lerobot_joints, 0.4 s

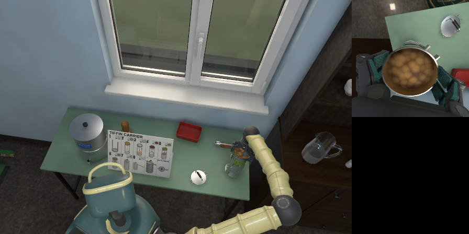R joints 125 44 44 95 114 69 -139, 790 -319 251, 0 -1 -100, 6 100 -1, 102. Torso joints 647. Base. Camera -106 -298 1735, 51 25 -82, 49 -87 4
{"j1.pos": 125.1, "j2.pos": 43.7, "j3.pos": 43.6, "j4.pos": 95.5, "j5.pos": 113.8, "j6.pos": 69.3, "j7.pos": -139.3, "grip.pos": 91, "t1.pos": 647.2, "forward.pos": 0.0, "left.pos": 0.0, "turn_left.pos": 0.0}

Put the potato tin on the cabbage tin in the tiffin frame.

{"j1.pos": 123.6, "j2.pos": 43.8, "j3.pos": 43.1, "j4.pos": 95.8, "j5.pos": 112.7, "j6.pos": 67.6, "j7.pos": -138.9, "grip.pos": 83, "t1.pos": 647.3, "forward.pos": 0.0, "left.pos": 0.0, "turn_left.pos": 0.0}
